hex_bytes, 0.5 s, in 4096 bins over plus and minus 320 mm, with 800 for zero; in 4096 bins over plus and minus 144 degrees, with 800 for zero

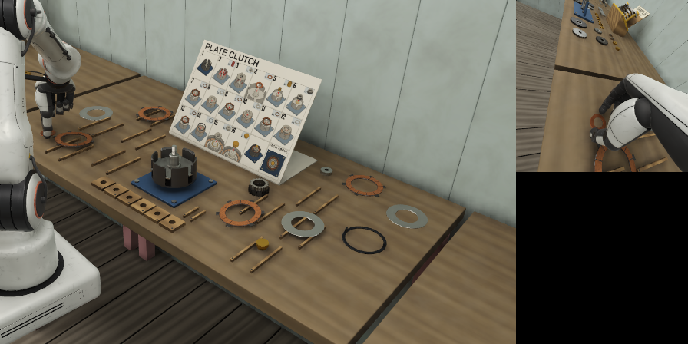R -567 781 1493, -11 99 -5, -37 0 93, 23, tips 21 35 177, 22 97 178, 9 62 105, -14 57 94, -30 55 85. Base. Camera 802, 4 51 86, 100 -7 0

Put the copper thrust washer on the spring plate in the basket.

800800800803800801EB480181C7FE8037D8801800800800800800800800800800800800800
